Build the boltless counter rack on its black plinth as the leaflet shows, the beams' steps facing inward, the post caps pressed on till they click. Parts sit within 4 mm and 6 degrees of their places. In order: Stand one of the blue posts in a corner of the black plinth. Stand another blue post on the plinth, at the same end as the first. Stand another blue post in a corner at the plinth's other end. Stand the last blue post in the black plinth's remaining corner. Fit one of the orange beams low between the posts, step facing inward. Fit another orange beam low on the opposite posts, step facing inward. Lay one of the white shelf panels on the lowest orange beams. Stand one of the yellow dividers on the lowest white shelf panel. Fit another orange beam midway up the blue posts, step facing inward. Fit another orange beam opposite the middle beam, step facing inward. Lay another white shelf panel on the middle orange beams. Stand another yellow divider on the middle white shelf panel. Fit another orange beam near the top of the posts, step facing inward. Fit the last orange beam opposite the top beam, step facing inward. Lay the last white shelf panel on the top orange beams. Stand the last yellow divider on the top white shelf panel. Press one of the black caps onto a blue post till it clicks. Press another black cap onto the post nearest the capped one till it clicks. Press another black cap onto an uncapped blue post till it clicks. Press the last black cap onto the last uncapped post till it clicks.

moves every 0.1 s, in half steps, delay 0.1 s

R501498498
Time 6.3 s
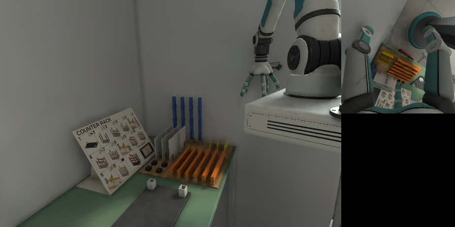C515 R605552513500600500430500429158t500410647i585472647m553573647r447573647l415472647e600425434

R498492499t500504500i496501500m498497500r502497500l504501500
R493484500500502500500t500507500i493502500m496494500r504494500l507502500
R481478506503508500500t500510500i491503500m494492500r506492500l509503500
R467474510503514500500t500510500i490503500m494492500r506492500l510503500
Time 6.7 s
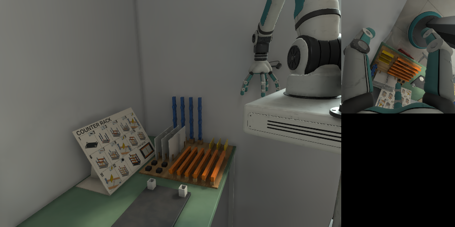C515 R604549513500600500428500430153t500416647i580474647m550568647r450568647l420474647e600424433

R453474512503520500500t500509500i490503500m494492500r506492500l510503500
R442474517504524498500t500506500i490504500m494491500r506491500l510504500
R436476519506526499500t500505500i490504500m494491500r506491500l510504500
R432478521506528499500t500505500i490504500m494491500r506491500l510504500
